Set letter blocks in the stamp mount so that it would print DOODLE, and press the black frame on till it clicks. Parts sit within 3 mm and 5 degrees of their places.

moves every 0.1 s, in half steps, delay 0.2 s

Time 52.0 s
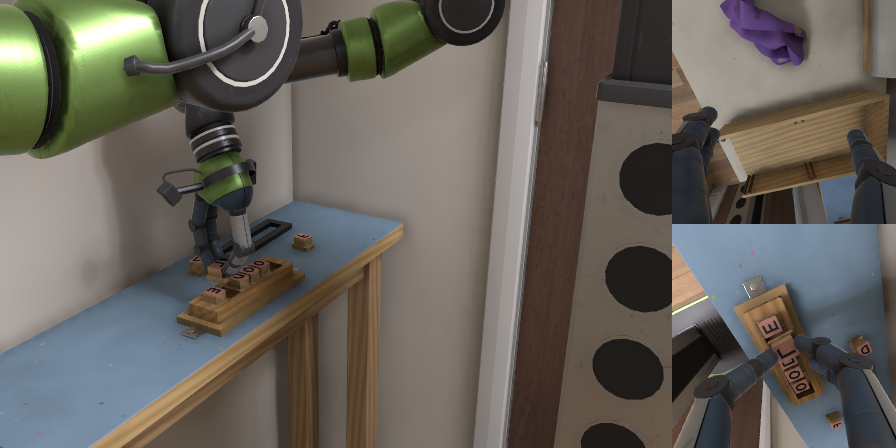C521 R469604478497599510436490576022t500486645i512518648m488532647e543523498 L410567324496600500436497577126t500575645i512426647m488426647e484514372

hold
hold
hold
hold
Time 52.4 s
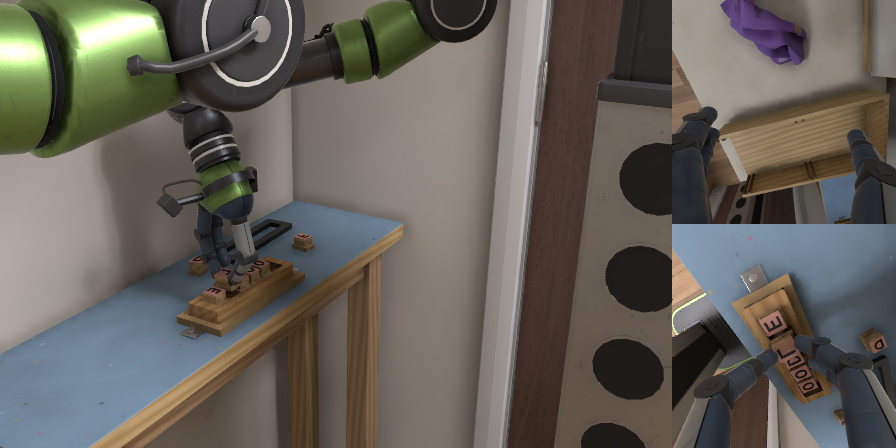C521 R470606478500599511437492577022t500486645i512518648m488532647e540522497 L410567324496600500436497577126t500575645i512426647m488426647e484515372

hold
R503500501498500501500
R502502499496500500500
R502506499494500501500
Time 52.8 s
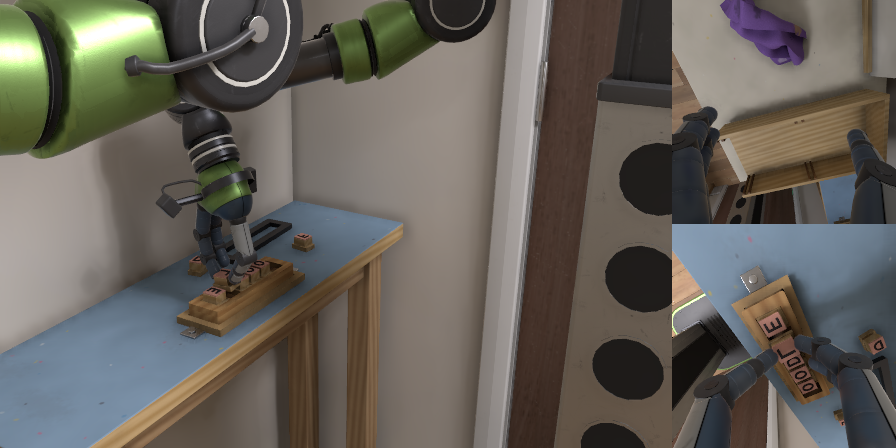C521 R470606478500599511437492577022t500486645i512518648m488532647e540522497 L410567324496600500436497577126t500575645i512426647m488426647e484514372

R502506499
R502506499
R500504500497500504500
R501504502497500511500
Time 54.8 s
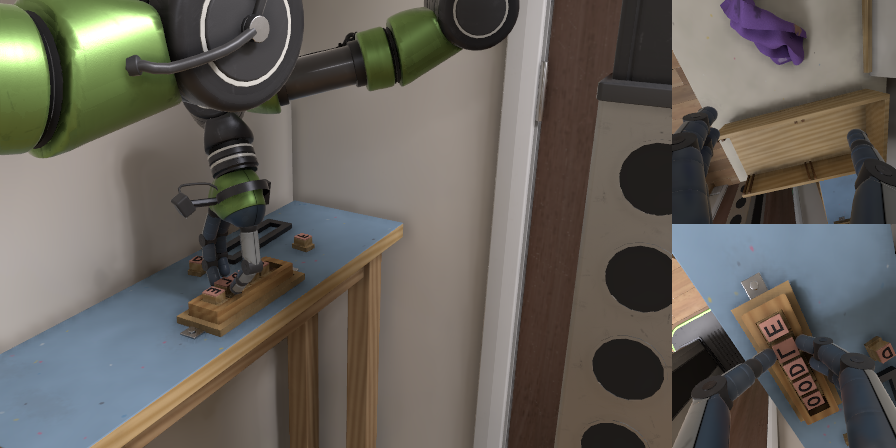C521 R470610478488599503438490578027t500483645i512521649m488534646e548524499 L410567324496600500436497577126t500575645i512426647m488426647e484514372

Rt500487501i500510499m500505500
Ri500505499m500501500
Ri500501499m500496500
R503498501m500494500
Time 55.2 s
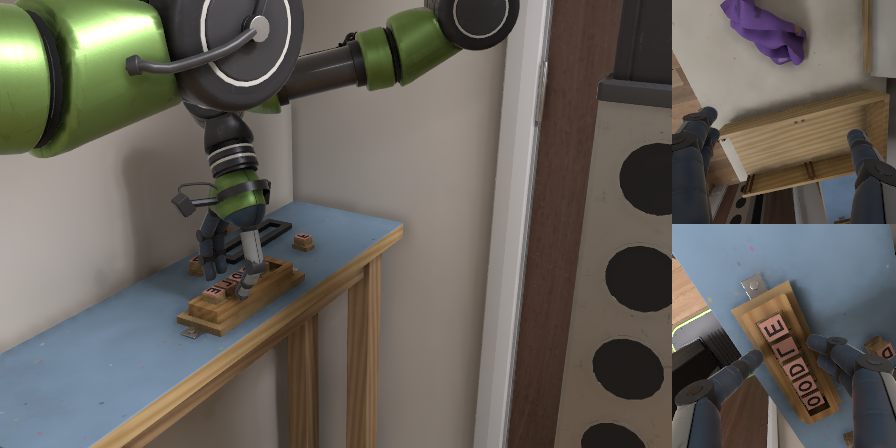C521 R471610478488599503438490578051t500469645i512532647m488542647e548524499 L410567324496600500436497577126t500575645i512426647m488426647e484514372

R503496501t500499500m500493500
R503492501m500493500
R503490501
R503486501
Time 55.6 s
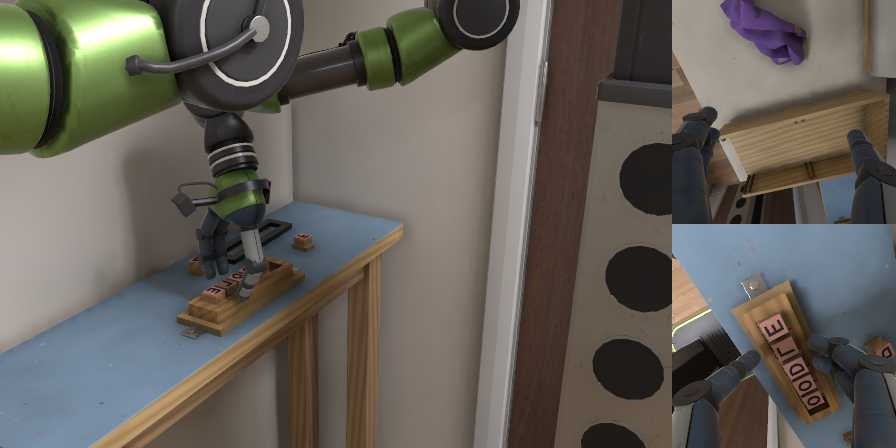C521 R471609478488599503438490578050t500467645i512532646m488536647e548524499 L410567324496600500436497577126t500575645i512426647m488426647e484514372

R503482501
R494478515500506509500
R480474543497518524500
R470476569497534545500
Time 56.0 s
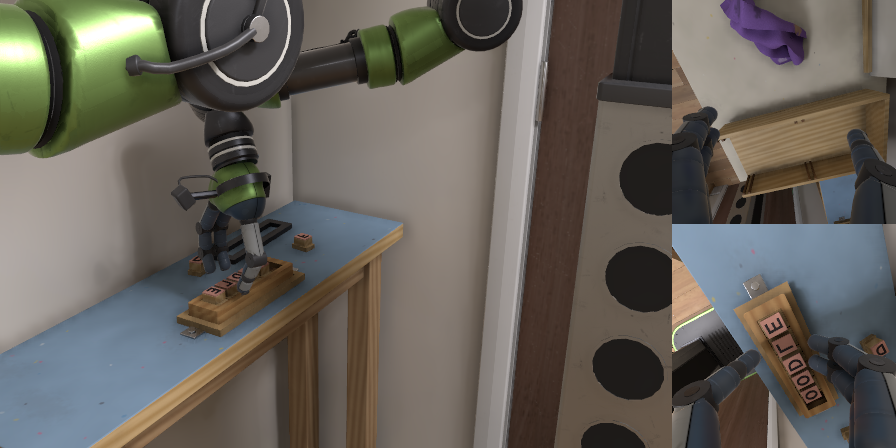C521 R470607478487599503438490578048t500467645i512532646m488532647e549525499 L410567324496600500436497577126t500575645i512426647m488426647e484514372

R466486583500550566500
R464496584504562578500
R464502584508570585500
R464508579510568577500
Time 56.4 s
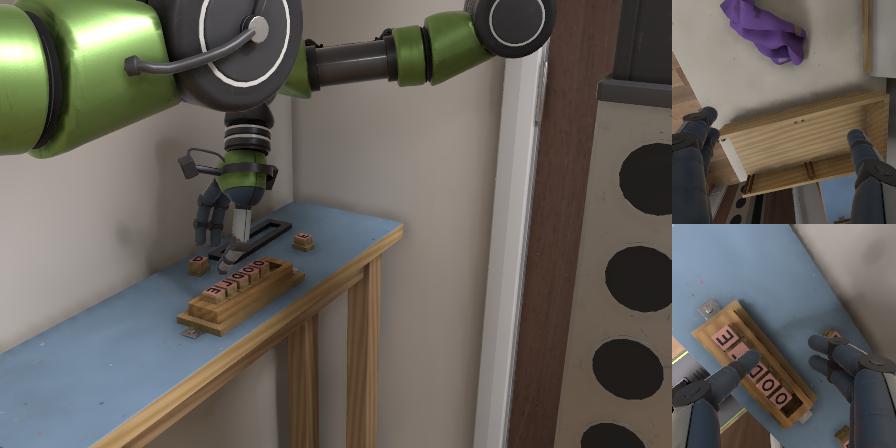C521 R464603490460591509463476590048t500467645i512532646m488532647e561527502 L410567324496600500436497577126t500575645i512426647m488426647e484514372

R466518574513558564500
R473522558511542544500
R485520536
R496512514
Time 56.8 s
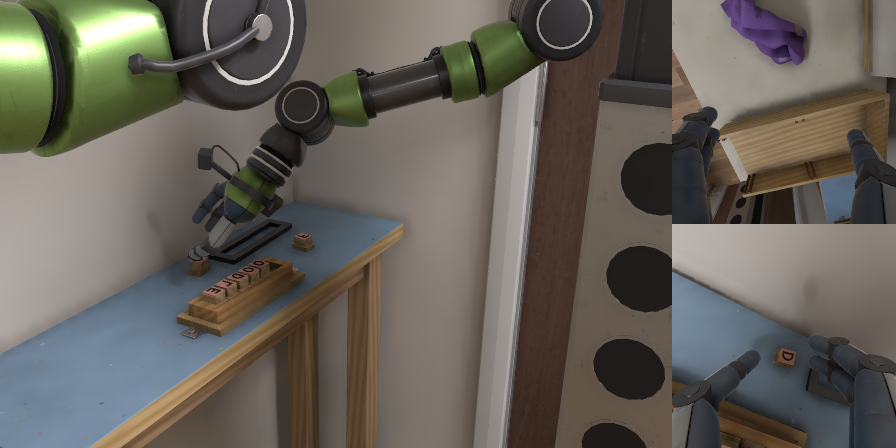C521 R456605505434566535514465593048t500467645i512532646m488532647e575528502 L410567324496600500436497577126t500575645i512426647m488426647e484514372

R502506503500502504500
hold
hold
hold
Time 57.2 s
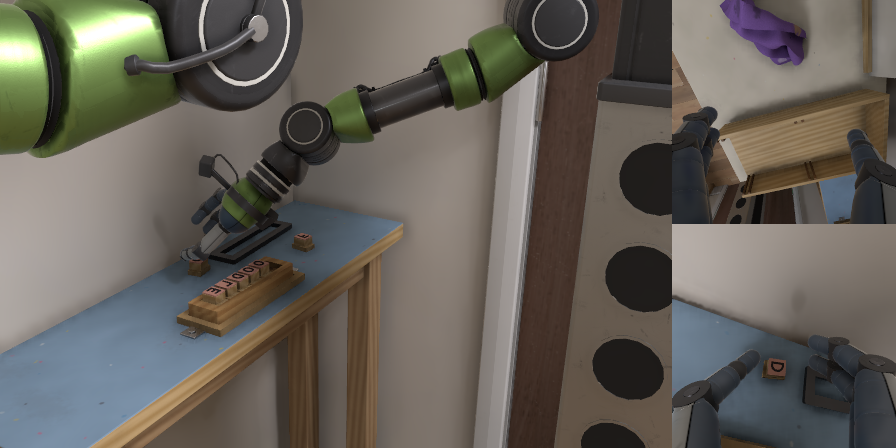C521 R455607508432561540522464591048t500467645i512532646m488532647e574528502 L410567324496600500436497577126t500575645i512426647m488426647e484514372

hold
R502520499499496498500t500505500i500496500m500495500
R502540499499494498500
R502544499499494498500t500505500i500496500m500495500
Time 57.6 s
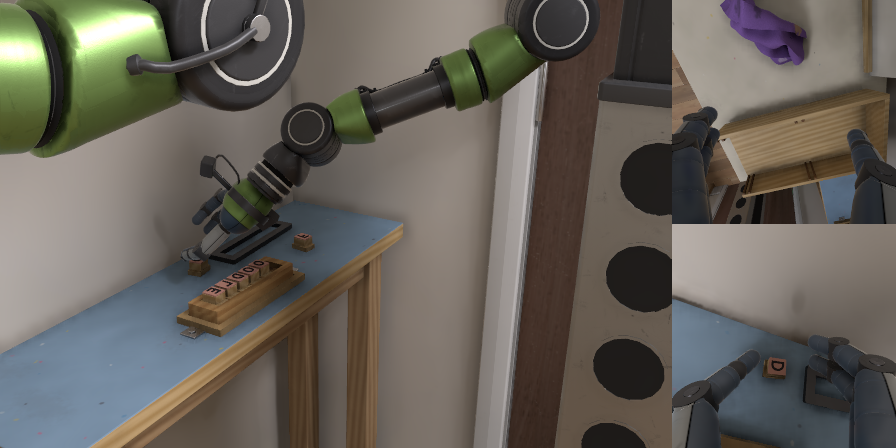C521 R455607508432561540522465591048t500467645i512532646m488532647e574528502 L410567324496600500436497577126t500575645i512426647m488426647e484514372

R502532499t500505500i500496500m500495500
R502516499i500496500m500496500
Rt500500501i500499500m500499500
Rt500504499i500497500m500496499
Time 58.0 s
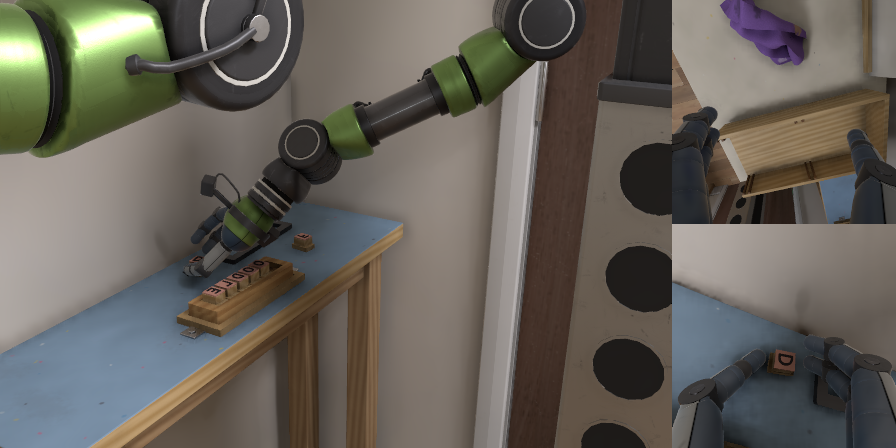C521 R455614508431561538519465592036t500473645i512527646m488526647e570528502 L410567324496600500436497577126t500575645i512426647m488426647e484514372

Rt500501500m500499500
Rt500505499m500497500
Rt500508500i500496499m500494501
hold
Rm500493500
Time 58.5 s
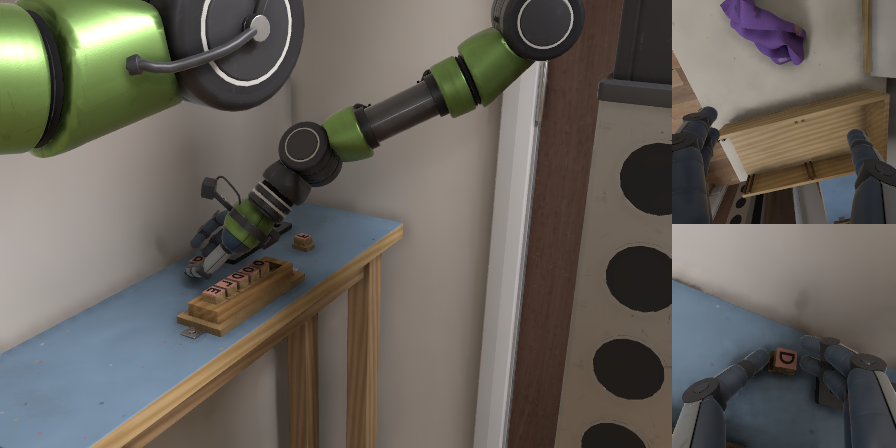C521 R455615507431562538519465592029t500477645i512524646m488523646e570528502 L410567324496600500436497577126t500575645i512426647m488426647e484514372

Ri500499500m500492499
Rt500502500m500491498
Rt500504500m500491498
R503500501t500506500
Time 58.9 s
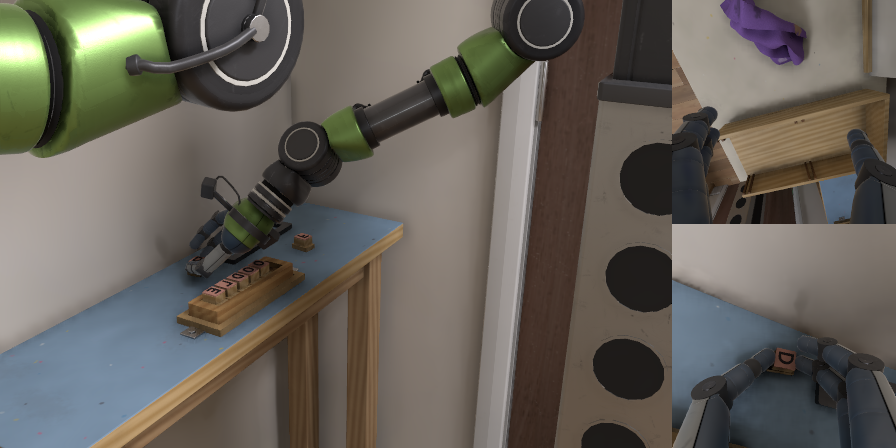C521 R455615507431562538519465592019t500482645i512521645m488517647e570528502 L410567324496600500436497577126t500575645i512426647m488426647e484514372

Rt500508499
Rt500509498
Rt500509497
hold
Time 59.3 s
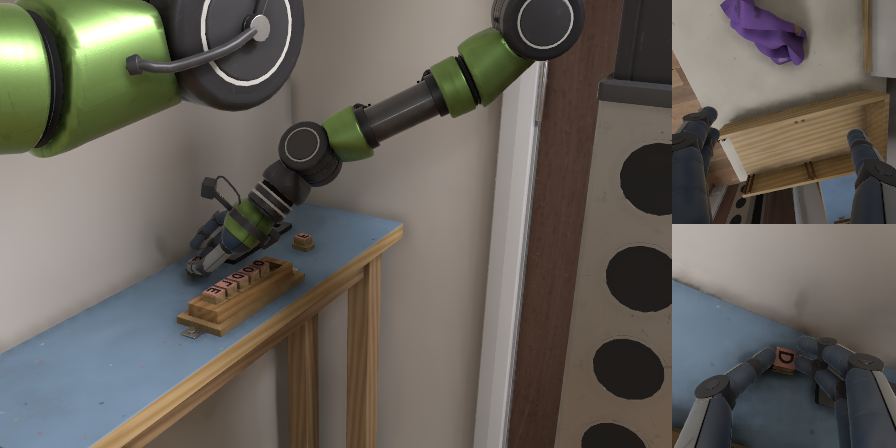C521 R455615507431562538519465592018t500484647i512521645m488517648e570528502 L410567324496600500436497577126t500575645i512426647m488426647e484514372

hold
R503494501
R503486501503498501500
R504468500513486502500
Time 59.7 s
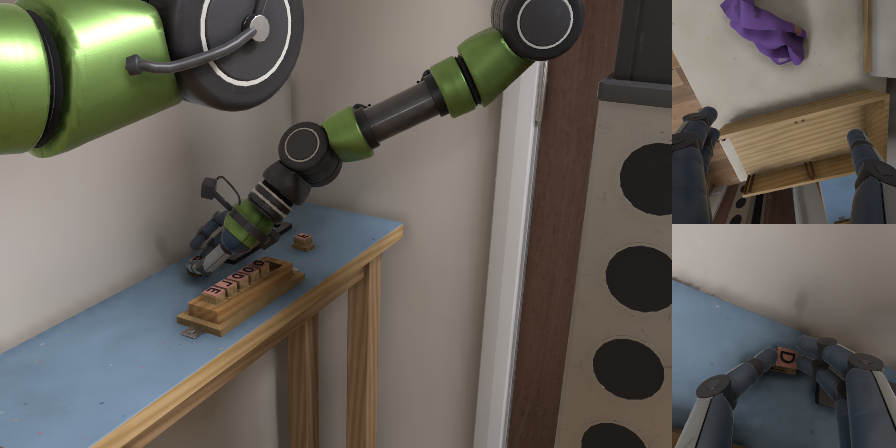C521 R455615507431562538519465592017t500485646i512521645m488518648e570528502 L410567324496600500436497577126t500575645i512426647m488426647e484514372

R507454501525470504500
R512454500542448506500
R513462502555430508500
R515474503563418511500
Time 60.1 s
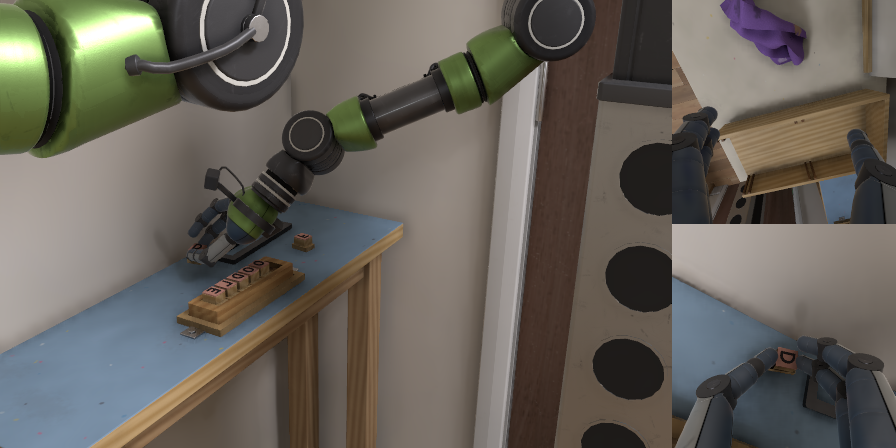C521 R455609507426557535509456589017t500485646i512521645m488518648e573528502 L410567324496600500436497577126t500575645i512426647m488426647e484514372

R515480503565414510500
R515484503565412510500
R514484501564410508500
R516486500563410506500
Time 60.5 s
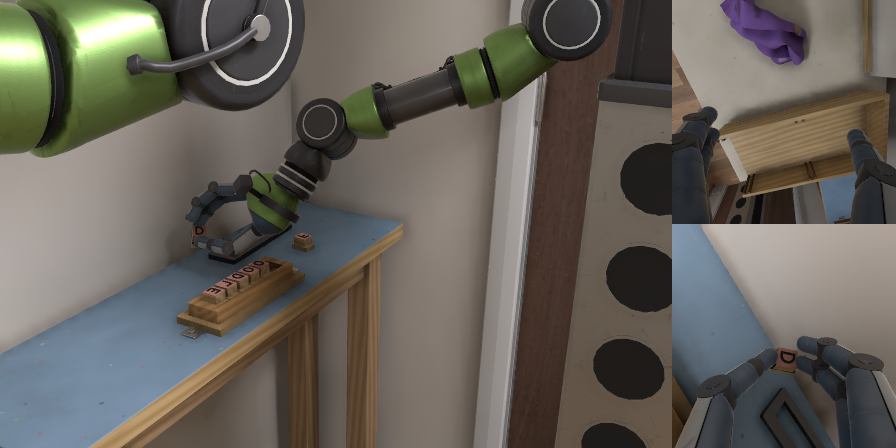C521 R457604507411544516477428566017t500485646i512521645m488518648e579528502 L410567324496600500436497577126t500575645i512426647m488426647e484514372

R516486500560408506500
R517486502559408504500
R517486502558406502500
R518488499557406500500
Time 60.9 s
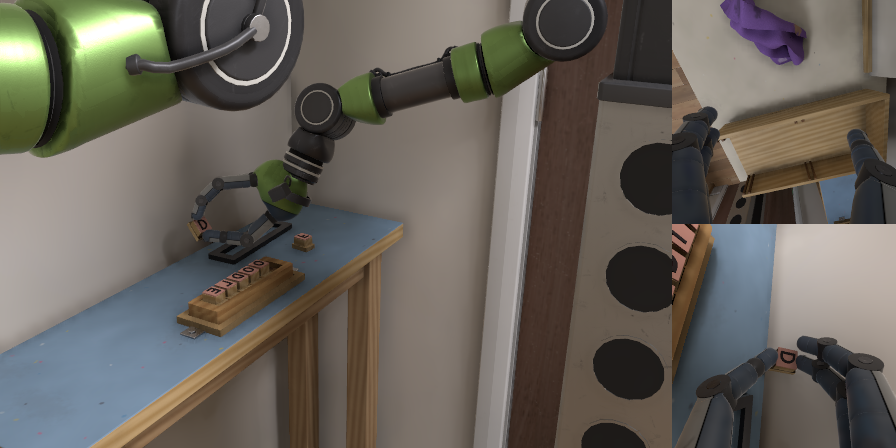C521 R460601506412541475457410505017t500485646i512521645m488518648e578528501 L410567324496600500436497577126t500575645i512426647m488426647e484514372

R517490497556406499500
R517490497557406496500
R517490497556406494500
R516490496554404491500
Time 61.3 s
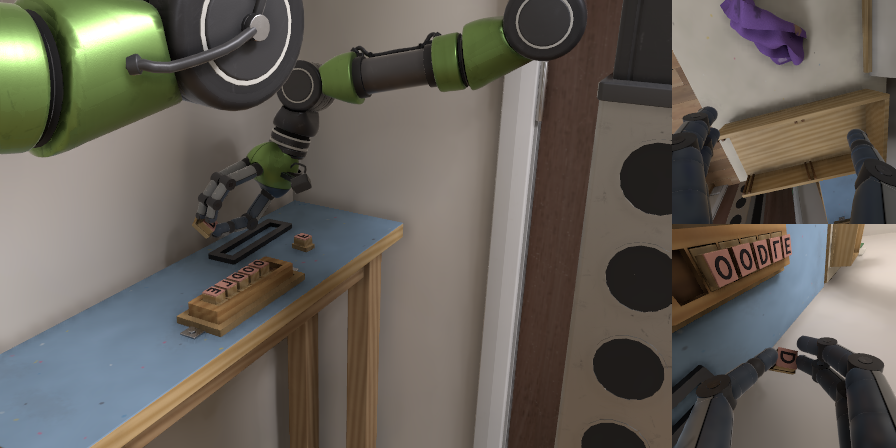C521 R463600506432553449468416456017t500485646i512521645m488518648e573528502 L410567324496600500436497577126t500575645i512426647m488426647e484514372

R517494493554404486500
R517494493555406483500
R517496490556408481500
R519496489555408479500
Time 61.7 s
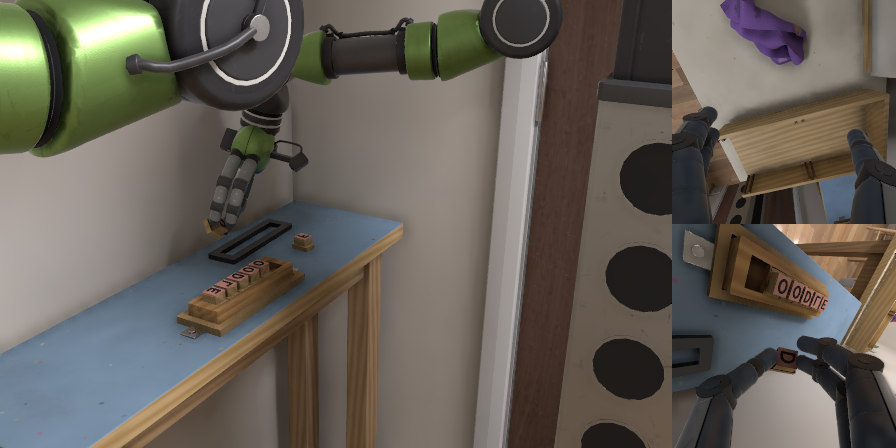C521 R467599504476578443507443418017t500485646i512521645m488518648e565528504 L410567324496600500436497577126t500575645i512426647m488426647e484514372

R518498488554408474500
R518498488555410472500
R520500487558412468500
R522500486558414464500
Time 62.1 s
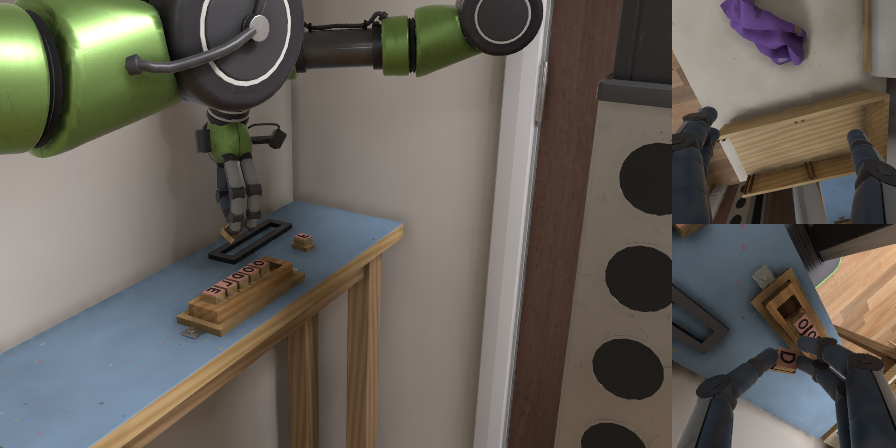C521 R471599503515595471550468420017t500485646i512521645m488518648e557527503 L410567324496600500436497577126t500575645i512426647m488426647e484514372

R522502486558416461500
R527506483559420458500
R533512482558426456500
R532524484545446466500
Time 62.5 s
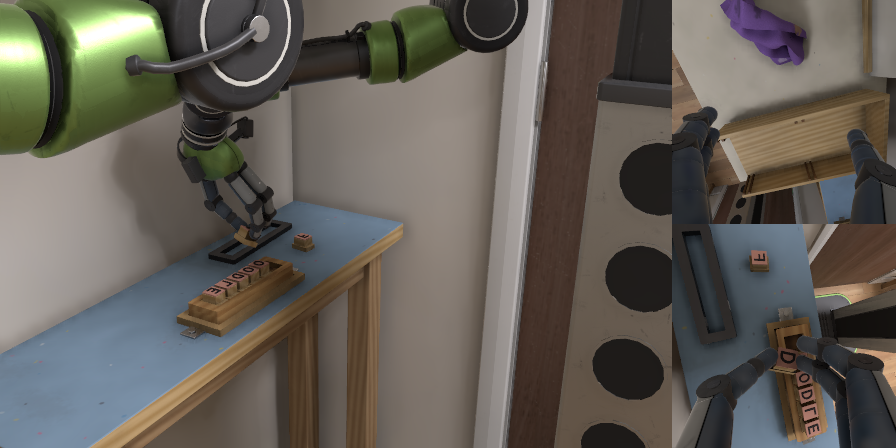C521 R475600502540589522581477447017t500485646i512521645m488518648e550525498 L410567324496600500436497577126t500575645i512426647m488426647e484514372

R531534490527466478500
R520532496
R511520499503496498500
hold
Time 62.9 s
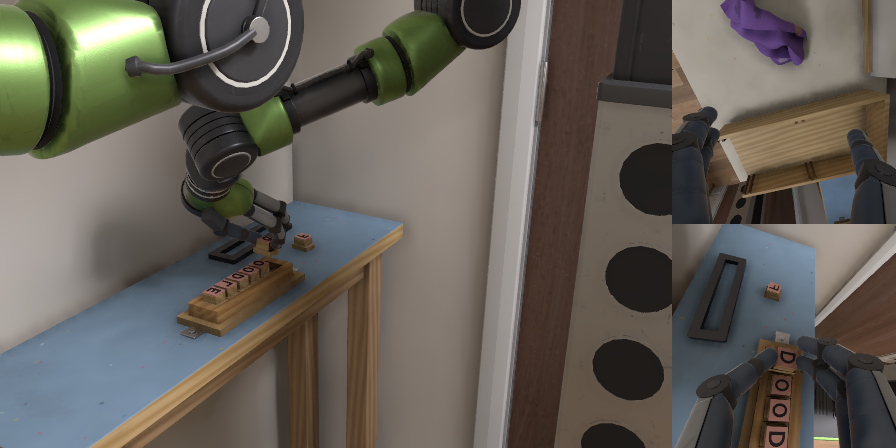C521 R479603500543571556590471467017t500485646i512521645m488518648e545523491 L410567323496600500436497577126t500575645i512426647m488426647e484515372

R503502501
hold
hold
R503502501498498501500
R502506499497498504500
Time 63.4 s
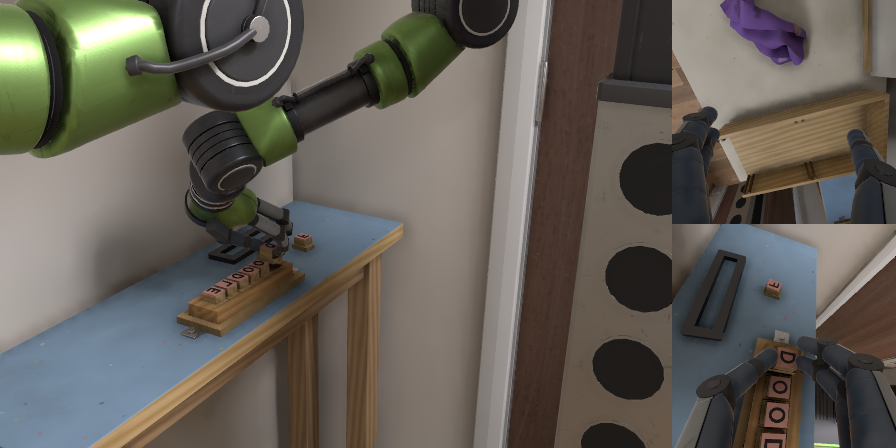C521 R480606500543570558590471468017t500485646i512521645m488518648e544522490 L410567324496600500436497577126t500575645i512426647m488426647e484514372

R503508498497498504500
R502510499
R503508501
R505506502501500497500
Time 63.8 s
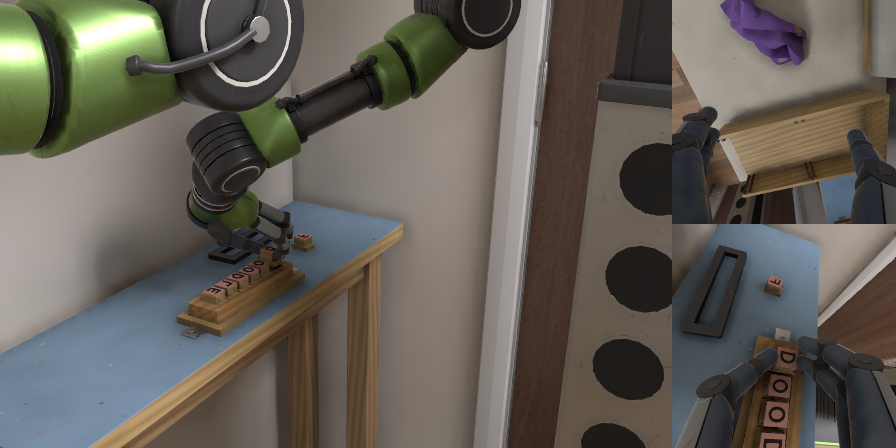C521 R481607500541571557591472469017t500485646i512521645m488518648e545523491 L410567324496600500436497577126t500575645i512426647m488426647e484514372

R504504500502500492500
R499506498506500483500
R497506499507500480500
R497504499505500484500
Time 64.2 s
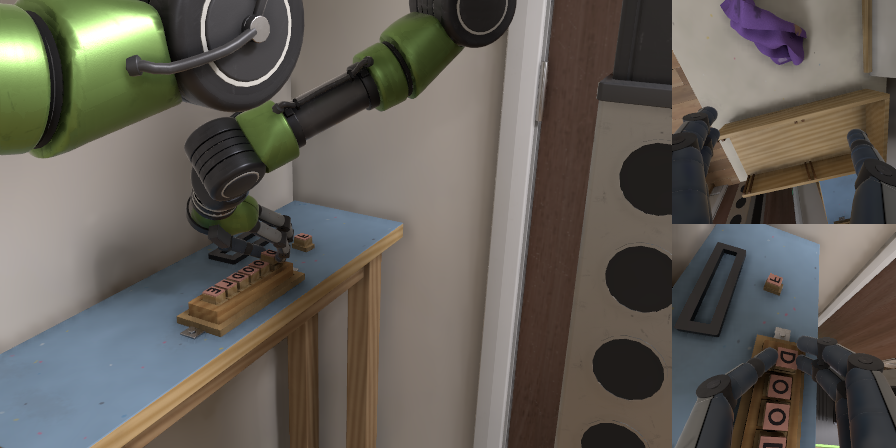C521 R481608500543569558590469469017t500485646i512521645m488518648e544522490 L410567324496600500436497577126t500575645i512426647m488426647e484514372

R500502500502500492500
hold
hold
hold
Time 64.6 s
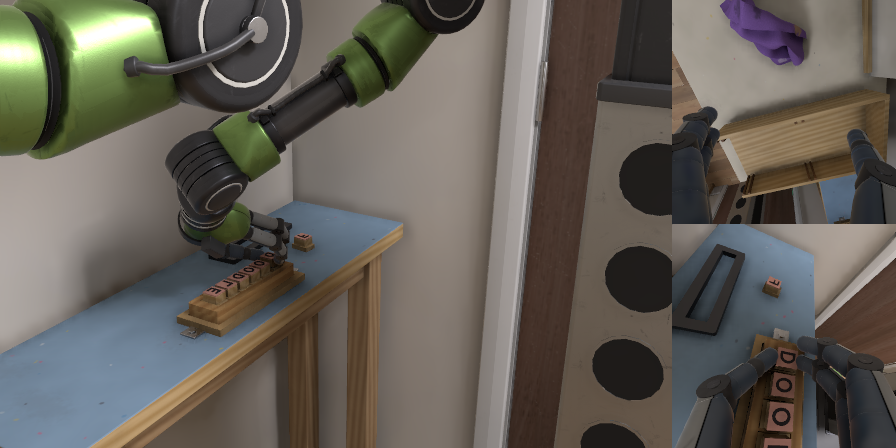C521 R480609499549563560587462468017t500485646i512521645m488518648e534518486 L410567324496600500436497577126t500575645i512426647m488426647e484514372

hold
hold
Rt500499500m500495499
Rt500499500m500499500
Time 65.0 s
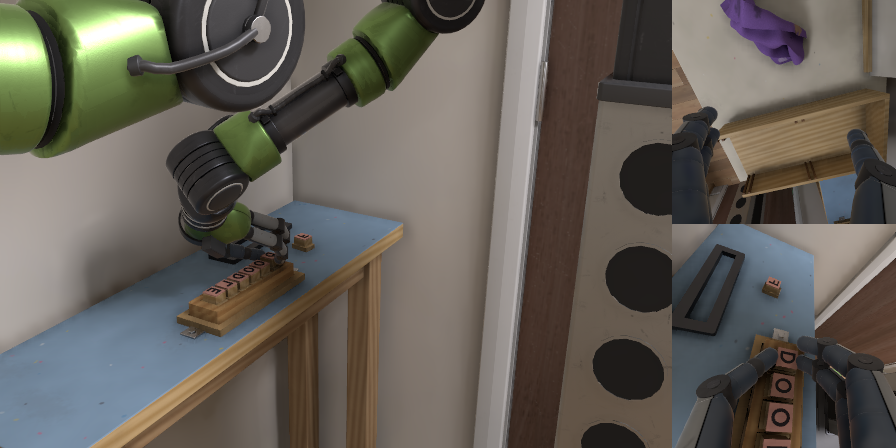C521 R480609499549563560587462468017t500485646i512521645m488518648e534518486 L410567324496600500436497577126t500575645i512426647m488426647e484515372

R503496501t500499500i500501500m500501500
R503494501t500498500i500503500m500503500
R503490501t500497499i500505500m500504499
R503488501t500490499i500508500m500508499
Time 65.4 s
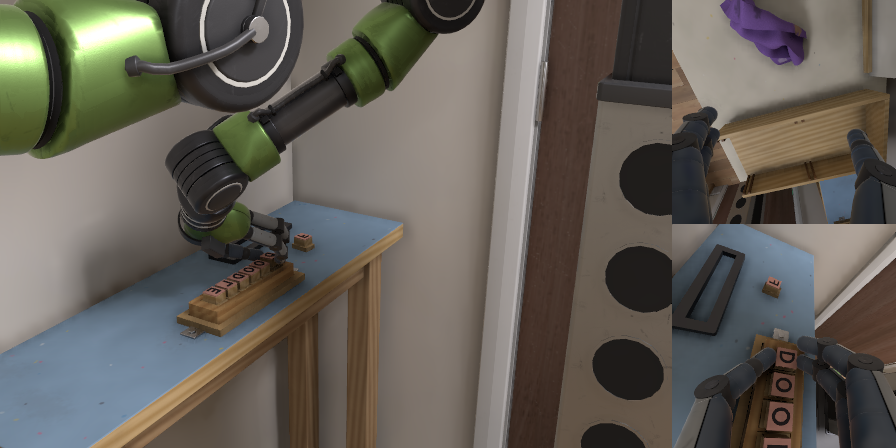C521 R480609499549563560587462468020t500484646i512522645m488519649e534518486 L410567324496600500436497577126t500575645i512426647m488426647e484514372

R503486501t500492500i500506501m500505499
R501482506498500501500t500494500i500502501m500503499
R500476532490502506500i500498501m500500499
R497474565477506513500i500495500m500499499
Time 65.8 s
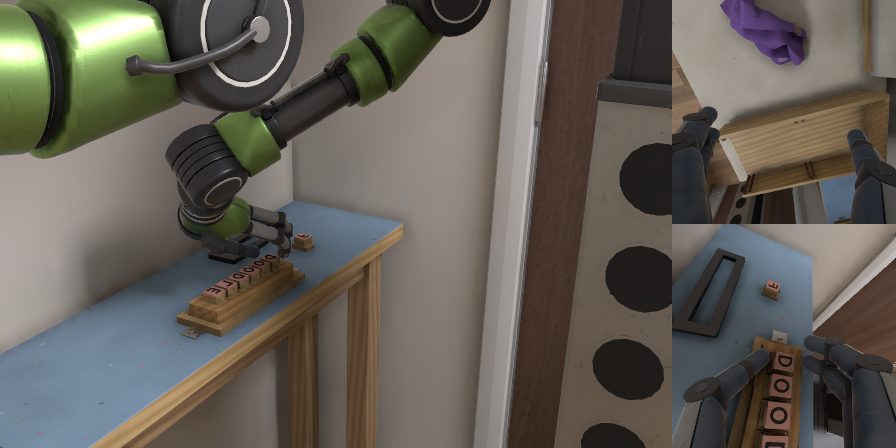C521 R480607499549563560587462468034t500475646i512529646m488525647e536519487 L410567324496600500436497577126t500575645i512426647m488426647e484515372

R498478595457514530500
R498486608443520545500t500501500i500497500
R499494615436528563500
R498498616440534572500
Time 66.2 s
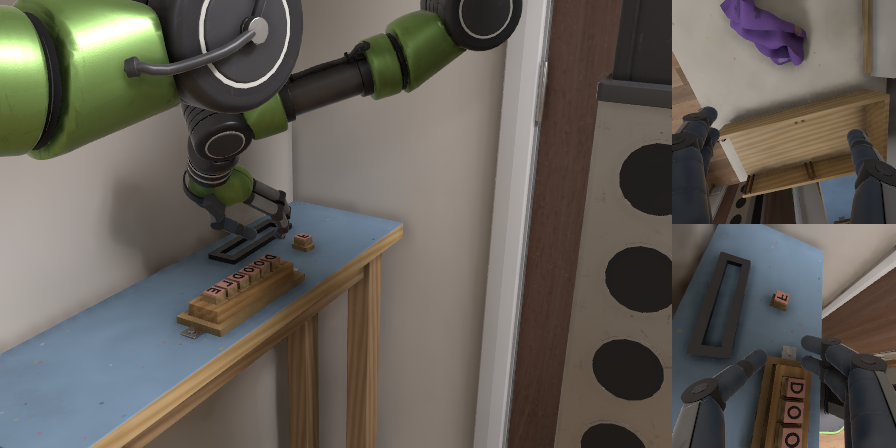C521 R479604511544578544589467470033t500474646i512525646m488524646e547524496 L410567324496600501436497577126t500575645i512426647m488426647e484515372

R499514601451536568500
R500532582467530555500
R500538553483520535500
R500528525
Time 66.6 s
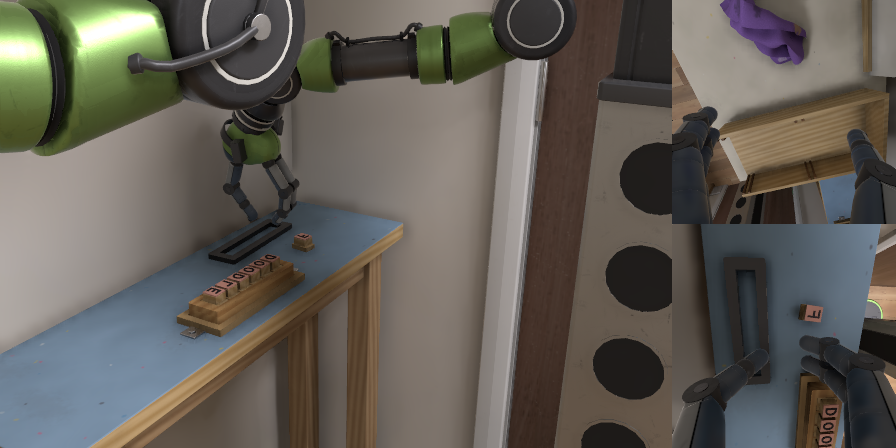C521 R478605530511599505591492459032t500475646i512524646m488524646e569528503 L410567324496600500436497577126t500575645i512426647m488426647e484514372

R499514507
R501506502
hold
hold
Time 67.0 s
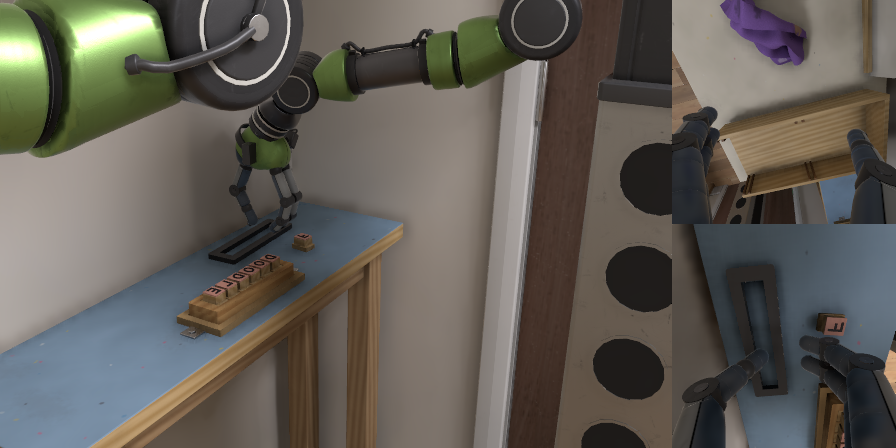C521 R477610534501600500588499453032t500475646i512524646m488524646e572528503 L410567324496600500436497577126t500575645i512426647m488426647e484514372

hold
R502502499
R502508499499500503500
R503512498
R504514500
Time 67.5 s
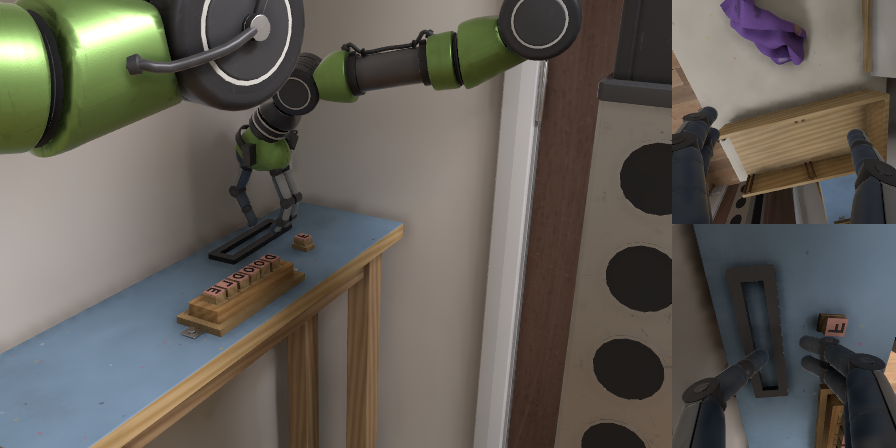C521 R477610534501600500588500453032t500475646i512524646m488524646e571528503 L410567324496600500436497577126t500575645i512426647m488426647e484514372

R504512500
R503512501
R503512501
R503512501
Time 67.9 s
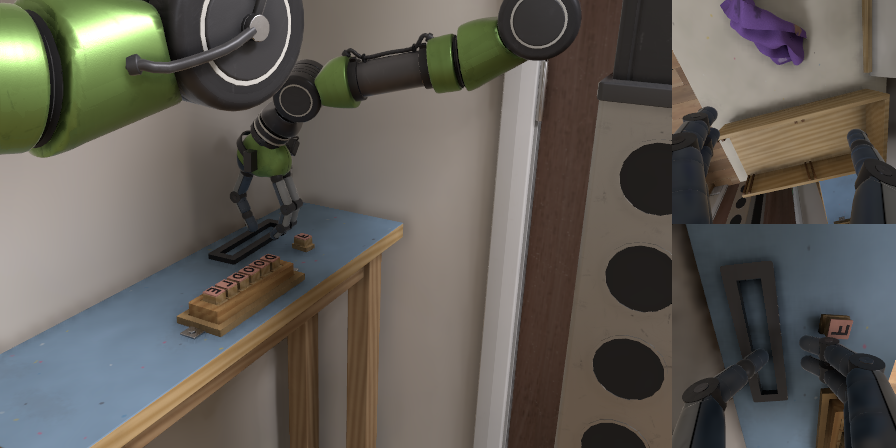C521 R477613534500600500588500453032t500475646i512524646m488524646e571528503 L410567324496600500436497577126t500575645i512426647m488426647e484514372

R503512501
R503512501
R503514501
R502512499
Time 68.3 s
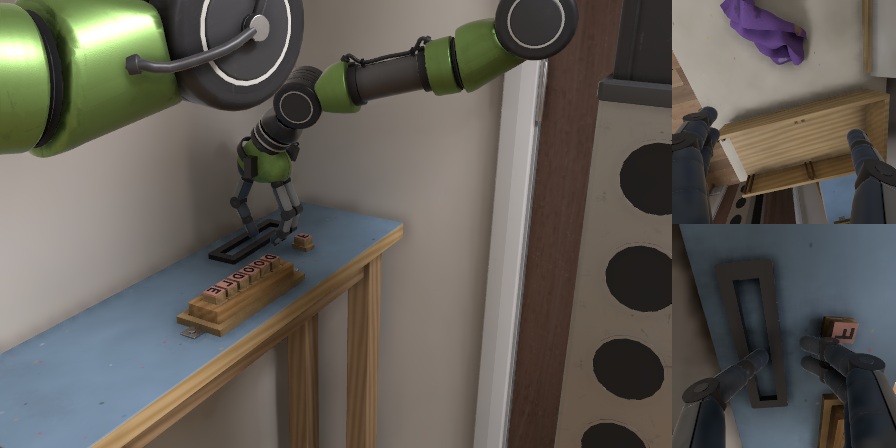C521 R477615534500600500588500453032t500475646i512524646m488524646e571528503 L410567324496600500436497577126t500575645i512426647m488426647e484514372

R502510499
R502508499
R503498501t500499500
hold
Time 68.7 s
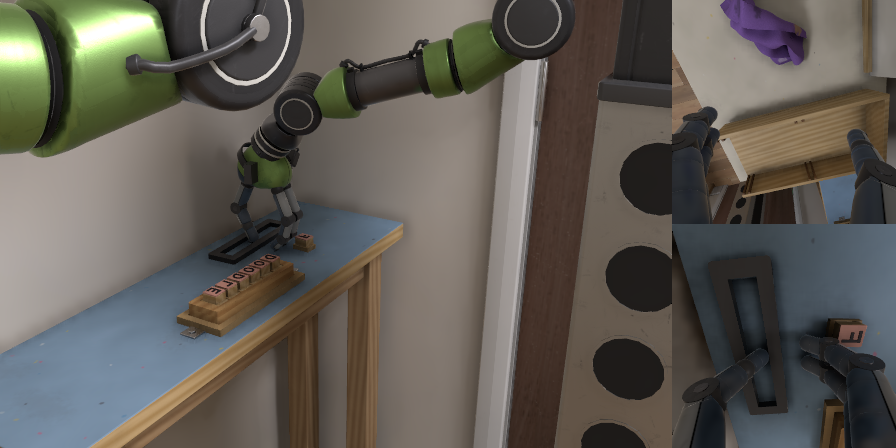C521 R477617534500600500588500453031t500476646i512524646m488524646e570528503 L410567324496600500436497577126t500575645i512426647m488426647e484514372

hold
hold
hold
hold
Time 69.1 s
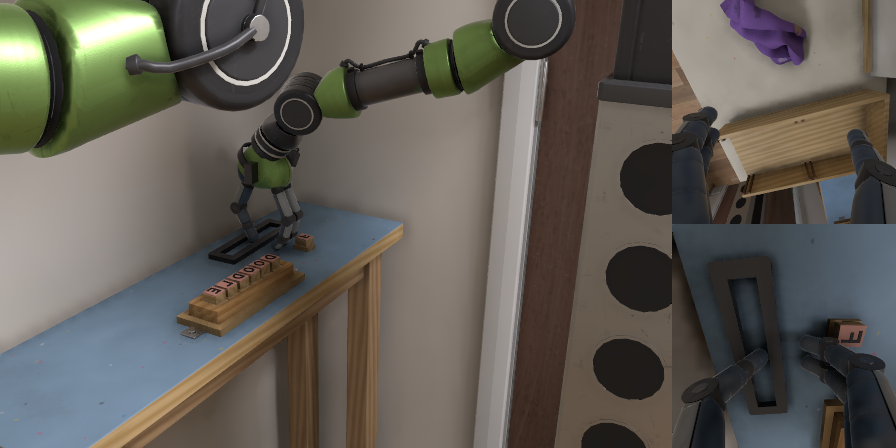C521 R477617534500600500588500453032t500475646i512524646m488524646e570528503 L410567324496600500436497577126t500575645i512426647m488426647e484514372

R506498499
R510498497
R513498495
R513498495
R513500495
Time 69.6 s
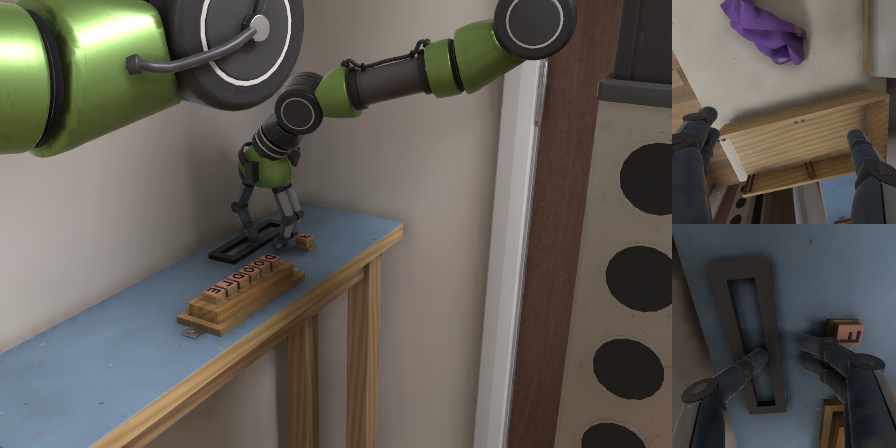C521 R478617534500600500588500453032t500475646i512524646m488524646e570528503 L410567324496600500436497577126t500575645i512426647m488426647e484514372

R513500495
R513500495
R513498495
R508496498
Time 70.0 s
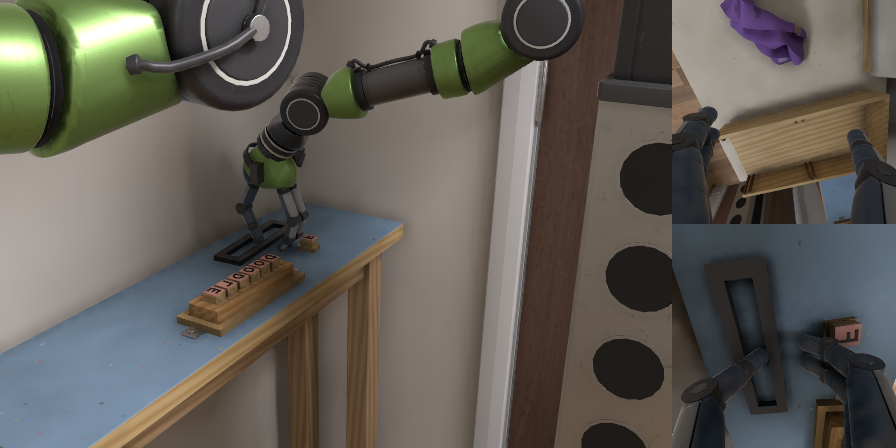C521 R480617533500600500588500453032t500475646i512524646m488524646e572528503 L410567324496600500436497577126t500575645i512426647m488426647e484514372

R503492501
R501486502
R501480502
R503474501
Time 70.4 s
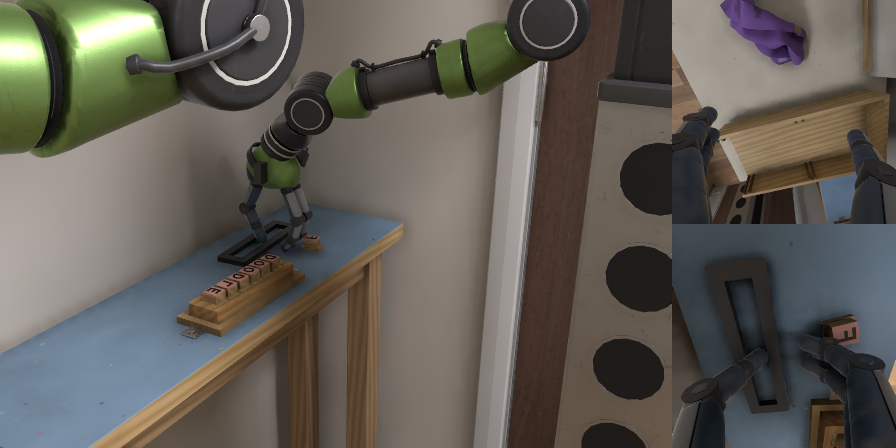C521 R481617532500600500588500453032t500475646i512524646m488524646e574528502 L410567324496600500436497577126t500575645i512426647m488426647e484514372

R503472501
R503480501
hold
hold
